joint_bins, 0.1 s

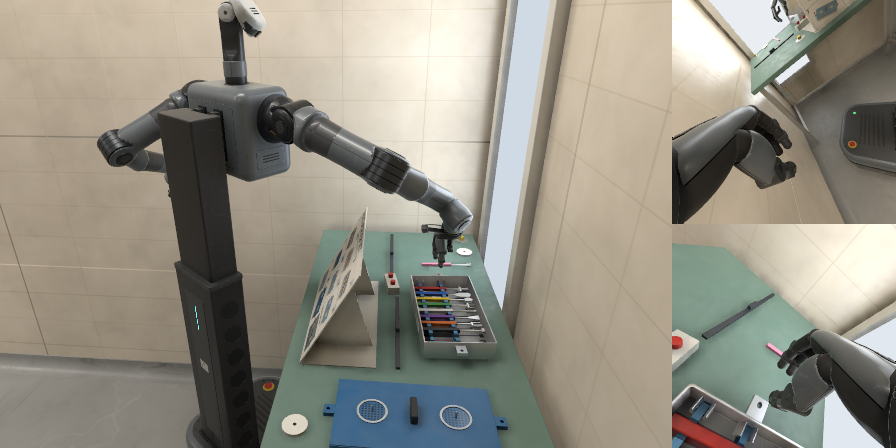R joints 5 76 -34 91 109 -35 -56, 467 -441 85, 0 1 -100, 74 67 0, 35, tips 17 21 124, 26 73 125, 6 72 125, -13 40 66. L joints -66 23 19 126 80 -57 -85, 113 377 65, 0 0 -100, -71 71 0, 19, tips 17 -29 123, 25 -65 124, 6 -64 124, -13 -40 67. Torso joints 864. Base. Camera -715 -1175 810, 64 65 -40, 71 -70 -1

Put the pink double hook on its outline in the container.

141 116 121 118 117 126 136 93 128 128 128 128 128 128 128 128 128 128 128 128 128 128 128 128 128 128 128 51 128 128 128 128 128 128 128 128 128 128 128 128 128 128 128 128
